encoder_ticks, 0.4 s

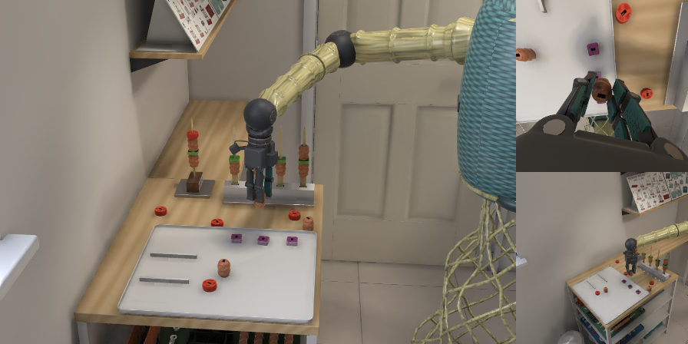R joints 78 23 86 98 78 83 91, 706 59 154, 1 1 -100, -27 -96 -1, 31. Torso joints 825. Base. Camera 287 1757 1049, 22 -88 -43, -97 -24 0
2937,2314,3030,3162,2932,2989,3088,31,825,0,0,2048

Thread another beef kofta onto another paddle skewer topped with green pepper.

2958,2387,3067,3218,2960,3033,3259,23,825,0,0,2048
